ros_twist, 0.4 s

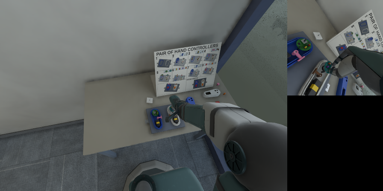R 205 507 66, 20 -1 -98, 2 100 0, 2, tips 16 35 124, 16 59 125, 6 44 67. Base. Head 77 60. Camera -45 238 764, 11 48 -87, 98 -22 0

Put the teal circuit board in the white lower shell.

twist: {linear: {x: 0.000, y: 0.000, z: -0.011}, angular: {x: 0.00, y: 0.01, z: -0.01}}
gripper: {position: 0.000}
thumb: {thumb_x: 0.000, thumb_y: 0.000, thumb_z: 0.000}
index: {index_x: 0.000, index_y: 0.000, index_z: 0.000}
middle: {middle_x: 0.000, middle_y: 0.000, middle_z: 0.000}
cmd_vel: {linear: {x: 0.000, y: 0.000}, angular: {z: 0.000}}
head: {pan: 0.00, tilt: 0.00}
